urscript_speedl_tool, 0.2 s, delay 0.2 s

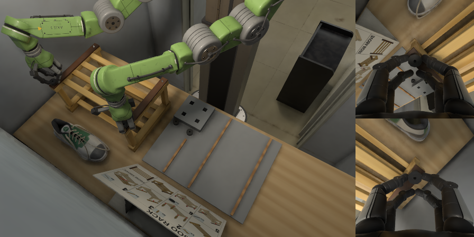R -551 811 664, 0 100 0, -99 0 -11, 24, tips 18 -19 146, 18 21 146, -18 7 142, -18 -7 142. L -219 811 442, 0 100 0, -25 0 97, 24, tips 19 20 147, 18 -19 147, -18 -10 144, -18 11 144. Base. Camera 1024, -4 87 49, 100 4 0

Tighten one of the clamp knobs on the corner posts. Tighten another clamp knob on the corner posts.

speedl(in_tool([0.000, 0.000, 0.000, 0.00, 0.00, 0.00]), a=5) # right
rq_move(194) # right
set_thumb([0.000, -0.011, 0.001]) # right
set_index([0.000, 0.015, 0.001]) # right
set_middle([0.000, 0.016, -0.002]) # right
set_ring([0.000, -0.016, -0.002]) # right
speedl(in_tool([0.000, 0.000, 0.000, 0.00, 0.00, 0.00]), a=5) # left
rq_move(193) # left
set_thumb([0.000, 0.011, 0.000]) # left
set_index([0.000, -0.007, 0.001]) # left
set_middle([0.000, -0.008, -0.001]) # left
set_ring([0.000, 0.008, -0.002]) # left
set_base([0.000, 0.000, 0.00])
